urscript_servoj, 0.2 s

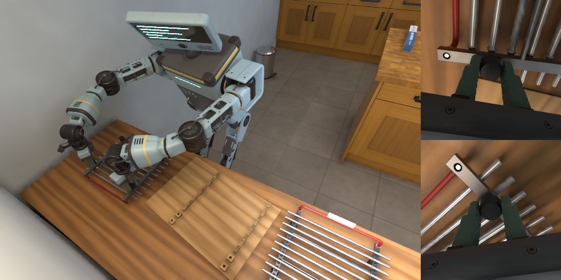R joints 114 22 -105 49 -80 78 47, 661 -239 880, 0 0 -100, -35 -94 0, 26. L joints 107 3 -90 49 85 -85 -41, 621 38 879, 0 0 -100, -100 -5 0, 27. Torso joints 428. Base. Camera 811 745 1754, -50 -49 -71, -64 77 -8
servoj([1.9823, 0.3782, -1.8384, 0.8611, -1.4009, 1.3534, 0.8195]) # right
rq_move(194) # right
servoj([1.8677, 0.0522, -1.5741, 0.8553, 1.4840, -1.4770, -0.7179]) # left
rq_move(193) # left
set_torso([0.428])
set_base([0.000, 0.000, 0.0000])

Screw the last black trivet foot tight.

servoj([1.9837, 0.3802, -1.8403, 0.8674, -1.3998, 1.3529, 0.8699]) # right
rq_move(254) # right
rq_move(255) # left
set_base([0.000, 0.000, -0.0001])
